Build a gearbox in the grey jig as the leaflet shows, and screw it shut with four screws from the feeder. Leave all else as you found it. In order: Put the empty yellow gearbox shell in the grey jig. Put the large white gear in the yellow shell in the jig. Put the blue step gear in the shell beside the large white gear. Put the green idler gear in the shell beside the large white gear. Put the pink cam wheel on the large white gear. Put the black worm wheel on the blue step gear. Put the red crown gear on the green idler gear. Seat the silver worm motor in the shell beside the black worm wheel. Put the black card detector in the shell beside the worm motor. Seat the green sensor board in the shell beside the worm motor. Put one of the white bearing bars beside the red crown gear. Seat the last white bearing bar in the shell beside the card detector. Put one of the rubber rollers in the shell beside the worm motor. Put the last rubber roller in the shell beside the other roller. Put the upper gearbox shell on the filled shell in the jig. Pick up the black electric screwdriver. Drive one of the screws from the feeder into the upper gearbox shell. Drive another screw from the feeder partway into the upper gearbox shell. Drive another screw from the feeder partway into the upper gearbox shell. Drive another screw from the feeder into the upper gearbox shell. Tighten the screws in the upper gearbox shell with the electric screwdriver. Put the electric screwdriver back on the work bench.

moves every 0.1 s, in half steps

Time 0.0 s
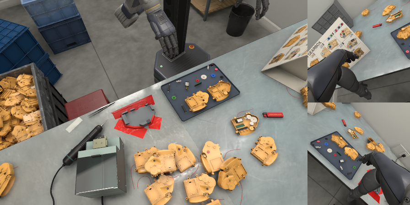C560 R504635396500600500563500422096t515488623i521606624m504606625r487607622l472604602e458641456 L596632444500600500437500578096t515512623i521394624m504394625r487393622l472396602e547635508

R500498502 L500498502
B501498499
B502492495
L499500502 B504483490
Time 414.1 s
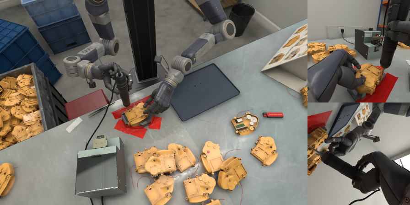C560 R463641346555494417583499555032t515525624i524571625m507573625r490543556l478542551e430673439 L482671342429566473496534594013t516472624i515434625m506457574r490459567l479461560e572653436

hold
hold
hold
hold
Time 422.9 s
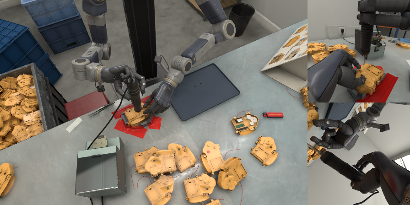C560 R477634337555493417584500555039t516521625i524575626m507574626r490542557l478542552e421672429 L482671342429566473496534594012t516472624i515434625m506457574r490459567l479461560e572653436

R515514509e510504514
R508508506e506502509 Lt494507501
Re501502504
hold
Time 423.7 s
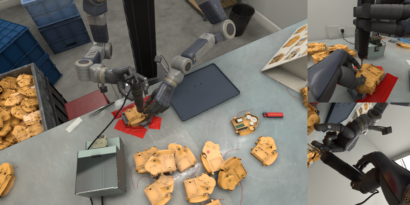C560 R479636337555493417583500555039t516521625i524575626m507574626r490542557l478542552e423672431 L482671342429566473496534594012t516472625i515434625m506457574r490459567l479461560e572653436

R504500499
R500500500498502500500
R500502500
R500506502 Lt495508500
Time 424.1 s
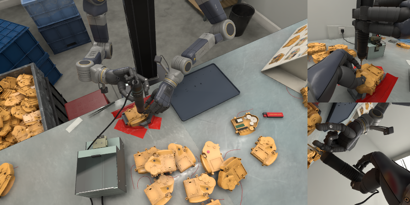C560 R479637337554492416584500554039t516521625i524575626m507574626r490542557l478542552e423672431 L482671342429566473496534594012t516472625i515434625m506457574r490459567l479461560e572653436

hold
hold
Lt494508500
hold
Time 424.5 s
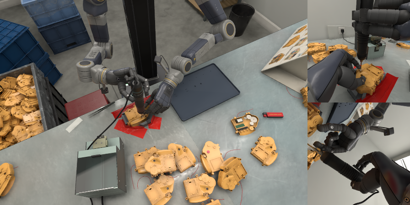C560 R479637337554492416584500554039t516521625i524575626m507574626r490542557l478542552e424672432 L482671342430566473496534594013t516473624i515434625m506457574r490459567l479461560e572653436

hold
Lt494507501
R499500504
R499502504
R500502502
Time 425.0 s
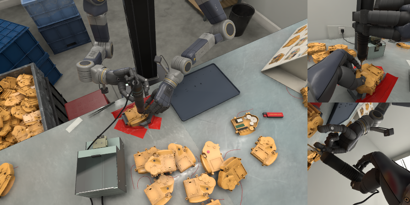C560 R479638337554492416584500554039t516521625i524575626m507574626r490542557l478542552e424672432 L482671342430566473496534594013t516473624i515434625m506457574r490459567l479461560e572653436

R500502502
hold
Lt494506501
hold
hold
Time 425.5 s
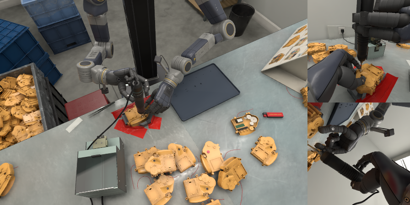C560 R479638337554492416584500554039t516521625i524575626m507574626r490542557l478542552e424672433 L482671342429566473496534594013t516472624i515434625m506457574r490459567l479461560e572653436

R500498502
hold
R501502504
R501504504
R500504502
R500506500
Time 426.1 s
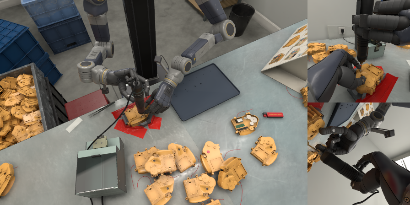C560 R479639338554492416584500554039t516521625i524575626m507574626r490542557l478542552e425673433 L482671342429566473496534594013t516472624i515434625m506457574r490459567l479461560e572653436

R500504502
hold
R500500502
hold
Rt499511497m499494498 Lt493506501
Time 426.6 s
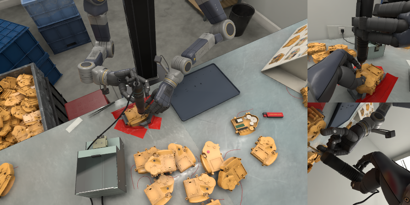C560 R479640338554492416584500554039t516521625i523575626m507574626r490542557l478542552e425673434 L482671342430566473496534594013t516472624i515434625m506457574r490459567l479461560e572653436

Rt500520495i500492499m499490497r500500501l501499501
R500502502t501530491i499486497m499485495
Rt502534489i499484497m499482494r500501500l501500500
R500502502r500501498l500501499 Lt494507500
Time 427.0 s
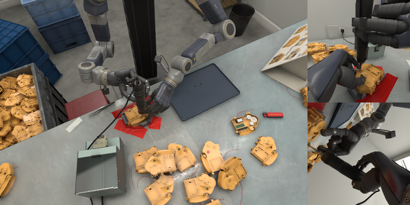C560 R479640338554492416584500554033t515525624i524572625m506573626r490542558l479541553e425673434 L482671342429566473496534594012t515472625i515434625m506457574r490459567l479461560e572653436

Rm499482493
R500502500
Rt504530489l500500499
R500500502
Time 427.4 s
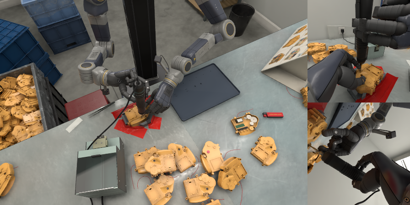C560 R479641337554492416584500554032t515525624i524571625m506573625r490543556l478542551e425673434 L482671342429566473496534594012t515472624i515434625m506457574r490459567l479461560e572653436

hold
R500500502
hold
hold
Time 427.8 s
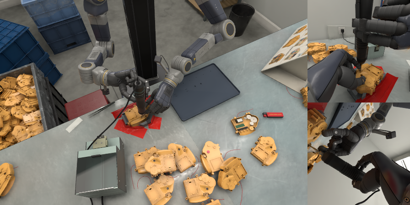C560 R479641338554492416584501554032t515525624i524571625m506573625r490543556l478542551e425673434 L482671342429566473496534594012t515472624i515434625m506457574r490459567l479461560e572653436

hold
hold
hold
hold
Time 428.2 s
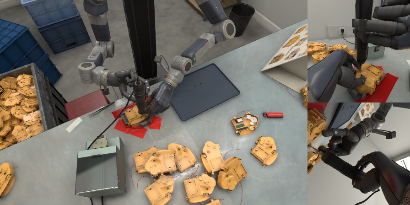C560 R479641338554492416584501554032t515525624i524571625m506573625r490543556l478542551e425673434 L482671342429566473496534594012t516472624i515434625m506457574r490459567l479461560e572653436

Lt494508501
hold
hold
hold
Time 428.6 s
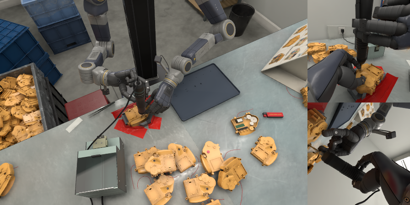C560 R479641338554492416584501554032t515525624i524571625m506573625r490543556l478542551e425673434 L482671342429566473496534594012t516472624i515434625m506457574r490459567l479461560e572653436

hold
Li500500501
Rt505530489m500483494
hold
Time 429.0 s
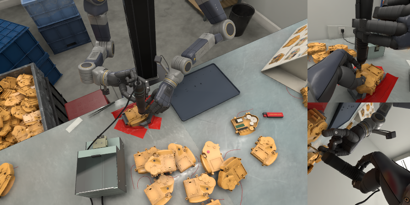C560 R479641338554492416584501554032t515525624i524571625m506573625r490543556l478542551e425673434 L482671342430566473496534594013t516473624i515434626m506457574r490459567l479461560e572653436

hold
hold
Li500500499
hold
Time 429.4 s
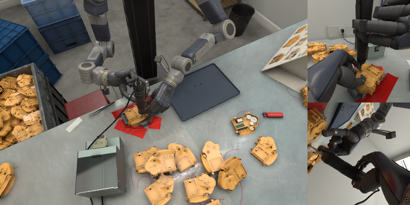C560 R479641338554492416584501554032t515525624i524571625m507573625r490543556l478542551e425673434 L482671342430566473496534594013t516473624i515434626m506457574r490459567l479461560e572653436

hold
hold
hold
Li500499500
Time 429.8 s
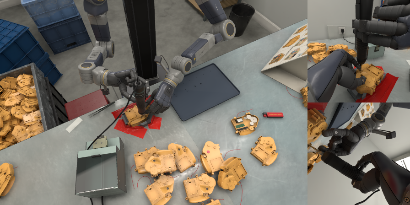C560 R479641338554492416584501554032t516525624i524571625m507573625r490543556l478542551e425673434 L482671342429566473496534594012t516473624i515434625m506457574r490459567l479461560e572653436

Rt504525492i498490498m499486496
Rt504520494i498493498m499489497 Lt493507500
Rt504516496i499495499m499491498
Rt504513497i499495499m499492498
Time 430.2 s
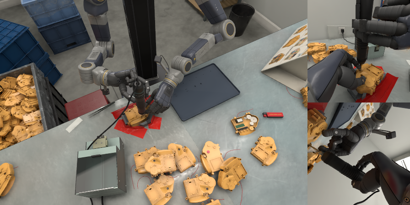C560 R479641338554492416584501554035t516524624i523573625m506573626r490543556l478542551e425673434 L482671342430566473496534594012t516473624i515434625m506457574r490459567l479461560e572653436

R500496502t503513497i500495499m500493498
R500486502t503512497i499495499 Li500499501
R499476502t502512497i500496499
R494466501t500512498m499494498
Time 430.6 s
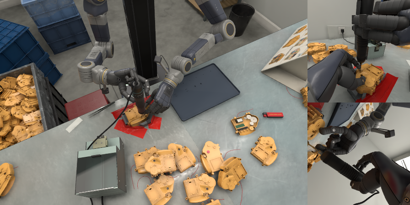C560 R479638338554492416584501554038t518521625i523575625m507573626r490543556l478542551e425673433 L482671342429566473496534594013t516473624i515434626m506457574r490459567l479461560e572653436

R487458497t500512498
R470446489t499511498
R451442477m500495499 Lt494506501i500500499
R431450464t497511498l501500501
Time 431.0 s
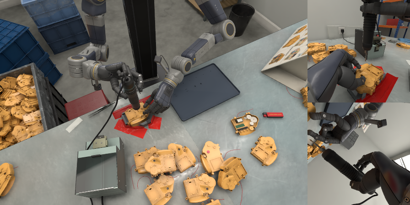C560 R472627335554493416584500554038t519521625i524575625m506573626r490543556l478542551e418671424 L482671342429566473496534594013t515473624i515433626m506457574r490459567l479461560e572653436

R420462452
R414466447500498500500t496510498r500500501e443468444
R417470449e444464448
R423478449e456466456
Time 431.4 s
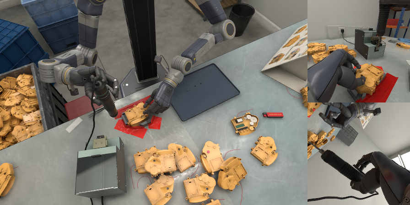C560 R454620323555493417583500555039t517521625i524575625m507574626r490543557l479542552e406664412 L482671342430566473496534594013t515473624i515433625m506457574r490459567l479461560e572653436

R438488450i499496500e467468461
R463500454
R484512463 Lt494505501
R495516479
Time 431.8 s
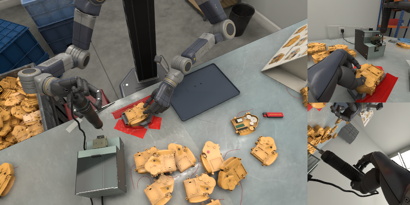C560 R445620313555493417583500556039t517521624i523575626m506574626r490543557l479542552e401658405 L482671342430566473496534594013t515473624i515433625m506457574r490459567l479461560e572653436

R500516492
hold
R500500502
R500498502
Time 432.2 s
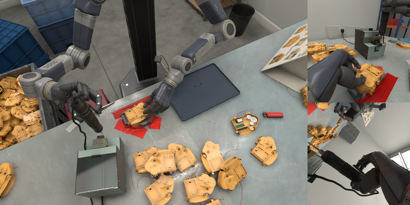C560 R444623311555493417583500555039t517521624i523575626m506574626r490543557l479542552e402658405 L482671342430566473496534594013t515472625i515433625m506457574r490459567l479461560e572653436

hold
R500498500
R499498496
R499500494 Lt495506500
R497502495t497510498i500496499
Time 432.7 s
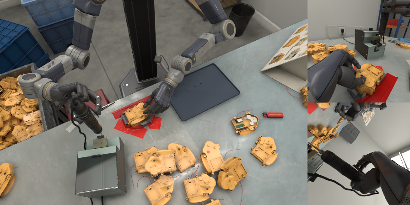C560 R444623310555493417583500555039t517521624i523575626m506574626r490543557l479542552e401658404 L482671342430566473496534594013t515472625i515433625m506457574r490459567l479461560e572653436

R497502497
hold
hold
hold
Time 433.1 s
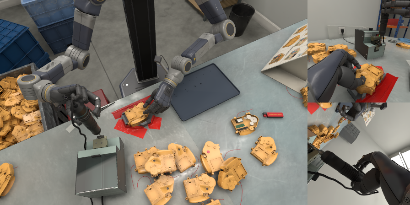C560 R443623310555493417583500555039t516521624i523575625m506574626r490543557l479542552e401658404 L482671342430566473496534594013t515473624i515433625m506457574r490459567l479461560e572653436

hold
hold
R504498501
R506498500
